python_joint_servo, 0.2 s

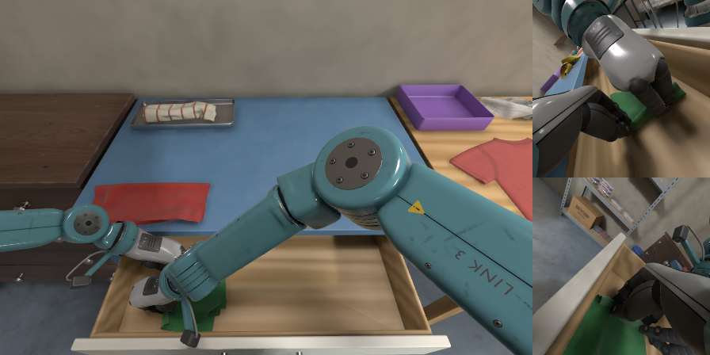R joints 95 -22 -131 81 45 -18 57, 325 217 695, 0 4 -100, 7 100 4, 1, tips 14 33 126, 20 50 125, 5 49 127. L joints 87 59 -117 104 116 -27 -69, 405 212 694, 0 -3 -100, -8 100 -3, 0, tips 15 -38 125, 23 -51 126, 3 -49 126. Torso joints 219. Base. Head 0 49. Camera 184 0 1270, 66 0 -75, 0 -100 0
right.servo_j([1.651, -0.375, -2.294, 1.413, 0.791, -0.316, 0.998])
right.gripper.move(0.001)
right.move_thumb(0.014, 0.033, 0.126)
right.move_index(0.020, 0.050, 0.125)
right.move_middle(0.005, 0.049, 0.127)
left.servo_j([1.513, 1.028, -2.045, 1.817, 2.020, -0.474, -1.200])
left.gripper.move(0.000)
left.move_thumb(0.015, -0.038, 0.125)
left.move_index(0.023, -0.051, 0.126)
left.move_middle(0.003, -0.049, 0.126)
torso.move(0.219)
base.move(0.000, 0.000, 0.000)
head.move(0.002, 0.850)

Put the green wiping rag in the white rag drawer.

right.servo_j([1.611, -0.403, -2.294, 1.345, 0.848, -0.310, 0.925])
right.gripper.move(0.000)
right.move_thumb(0.017, 0.053, 0.119)
right.move_index(0.020, 0.040, 0.121)
right.move_middle(0.005, 0.041, 0.123)
left.servo_j([1.483, 1.046, -2.025, 1.791, 2.053, -0.489, -1.264])
left.move_thumb(0.017, -0.056, 0.118)
left.move_index(0.020, -0.039, 0.121)
left.move_middle(0.004, -0.044, 0.123)
